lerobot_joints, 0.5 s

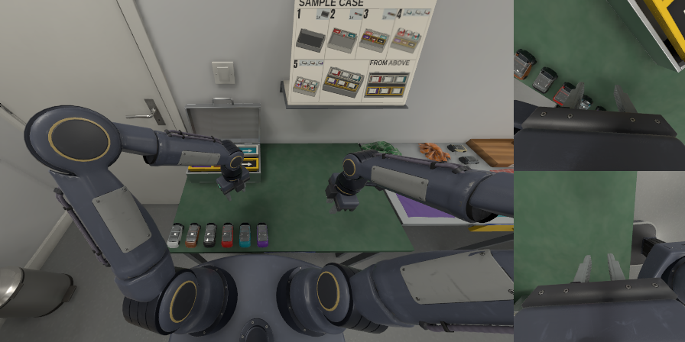R joints 8 2 6 126 -26 54 -77, 319 -262 157, 0 0 -100, -100 0 0, 30. L joints -9 32 17 112 -36 52 -91, 396 83 112, 0 0 -100, 62 -79 0, 56. Torso joints 499. Base. Head 0 52. Camera 47 0 706, 61 0 -79, 0 -100 0
{"right_j1.pos": 8.4, "right_j2.pos": 2.4, "right_j3.pos": 6.0, "right_j4.pos": 126.1, "right_j5.pos": -25.6, "right_j6.pos": 53.6, "right_j7.pos": -76.7, "right_grip.pos": 27, "left_j1.pos": -9.1, "left_j2.pos": 32.3, "left_j3.pos": 17.4, "left_j4.pos": 111.7, "left_j5.pos": -36.0, "left_j6.pos": 52.1, "left_j7.pos": -91.2, "left_grip.pos": 51, "t1.pos": 498.9, "forward.pos": 0.0, "left.pos": 0.0, "turn_left.pos": 0.0, "pan.pos": 0.1, "tilt.pos": 52.1}

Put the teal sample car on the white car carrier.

{"right_j1.pos": 8.4, "right_j2.pos": 2.5, "right_j3.pos": 6.0, "right_j4.pos": 126.1, "right_j5.pos": -25.6, "right_j6.pos": 53.6, "right_j7.pos": -76.6, "right_grip.pos": 27, "left_j1.pos": -12.5, "left_j2.pos": 31.3, "left_j3.pos": 22.1, "left_j4.pos": 123.7, "left_j5.pos": -40.6, "left_j6.pos": 46.3, "left_j7.pos": -96.5, "left_grip.pos": 51, "t1.pos": 498.9, "forward.pos": 0.0, "left.pos": 0.1, "turn_left.pos": 0.0, "pan.pos": 0.1, "tilt.pos": 52.1}
